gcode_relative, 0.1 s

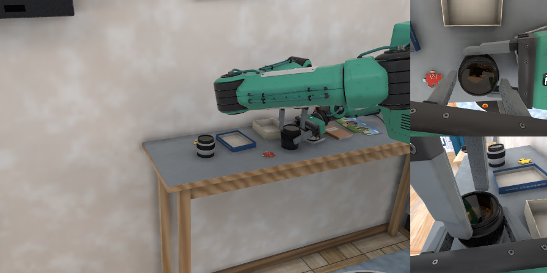R 491 11 43, 26 91 -31, 96 -27 1, 69. L 490 7 87, 0 0 -100, -58 -82 0, 67. Base. Camera -226 1115 619, 66 -63 -41, -69 -73 1

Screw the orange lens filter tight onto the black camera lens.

T1 G91 G1 X0.0 Y0.0 Z0.0 A0.0 B0.0 C0.0 S63.2
T2 G91 G1 X0.0 Y0.0 Z0.0 A0.0 B0.0 C0.0 S56.8
